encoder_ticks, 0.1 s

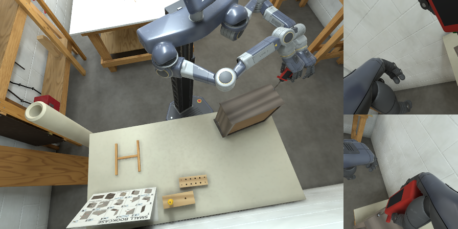R joints -39 95 -70 48 48 -87 60, 425 316 1217, -1 5 -100, 92 38 1, 35, tips 13 23 124, 19 72 125, 4 74 125, -13 65 121, -28 87 110. L joints 106 85 -91 106 85 -37 0, 447 460 1120, 29 0 -96, -96 0 -29, 44, tips 15 -17 124, 23 -76 125, 6 -76 125, -10 -41 66, -21 -39 60. Torso joints 688. Base. Camera 625 -444 2031, -38 15 -91, 52 85 -8
1609,3128,1246,2593,2599,1060,2729,35,13,23,124,19,72,125,4,74,125,-13,65,121,-28,87,110,3252,3012,1017,3249,3016,1625,2043,44,15,-17,124,23,-76,125,6,-76,125,-10,-41,66,-21,-39,60,688,0,0,2048

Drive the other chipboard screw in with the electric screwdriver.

1610,3116,1242,2591,2597,1066,2738,20,22,72,98,20,42,115,4,55,119,-12,59,119,-27,87,110,3251,3012,1017,3246,3019,1624,2041,43,15,-17,124,23,-76,125,6,-76,126,-10,-40,66,-21,-39,60,687,0,0,2048
